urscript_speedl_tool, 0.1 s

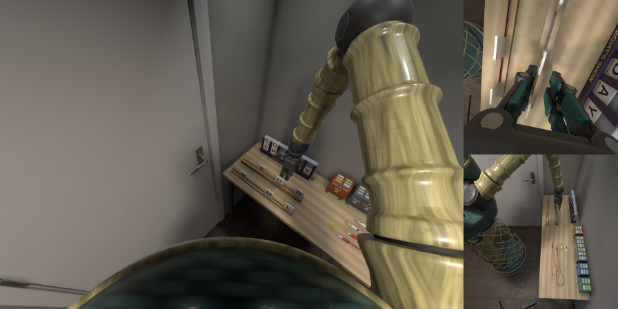R 296 777 554, 0 100 1, 68 0 73, 24. Base. Head 2 48. Camera 1691, 0 74 67, 100 0 0

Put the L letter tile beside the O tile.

speedl(in_tool([-0.175, -0.167, 0.055, 0.00, 0.00, 0.00]), a=5)
rq_move(200)
set_base([0.000, 0.000, 0.00])
set_head([0.00, 0.00])
